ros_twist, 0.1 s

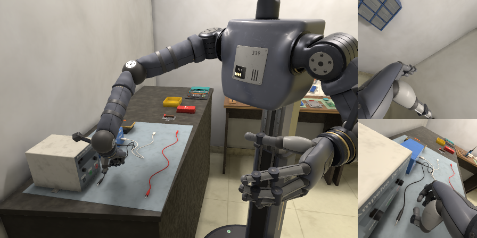R 536 -297 45, 16 -18 -97, -75 -66 0, 5, tips 18 32 107, 18 62 108, 6 43 74, -10 40 66, -22 39 59. L 488 307 378, 60 -80 -5, -78 -60 16, 96, tips 15 12 123, 21 -106 124, 4 -106 125, -13 -107 122, -28 -104 102. Base. Camera 792 524 603, -54 -74 -39, -80 60 -2

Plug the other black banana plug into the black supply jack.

right_twist: {linear: {x: 0.033, y: 0.036, z: -0.011}, angular: {x: 0.00, y: 0.00, z: 0.00}}
right_gripper: {position: 0.006}
right_thumb: {thumb_x: 0.000, thumb_y: 0.000, thumb_z: 0.000}
right_index: {index_x: 0.000, index_y: 0.000, index_z: 0.000}
right_middle: {middle_x: 0.000, middle_y: 0.000, middle_z: 0.000}
right_ring: {ring_x: 0.000, ring_y: 0.000, ring_z: 0.000}
right_little: {little_x: 0.000, little_y: 0.000, little_z: 0.000}
left_twist: {linear: {x: 0.000, y: 0.000, z: 0.000}, angular: {x: 0.00, y: 0.00, z: 0.00}}
left_gripper: {position: 0.096}
left_thumb: {thumb_x: 0.000, thumb_y: 0.000, thumb_z: 0.000}
left_index: {index_x: 0.000, index_y: 0.000, index_z: 0.000}
left_middle: {middle_x: 0.000, middle_y: 0.000, middle_z: 0.000}
left_ring: {ring_x: 0.000, ring_y: 0.000, ring_z: 0.000}
left_little: {little_x: 0.000, little_y: 0.000, little_z: 0.000}
cmd_vel: {linear: {x: 0.000, y: 0.000}, angular: {z: 0.00}}
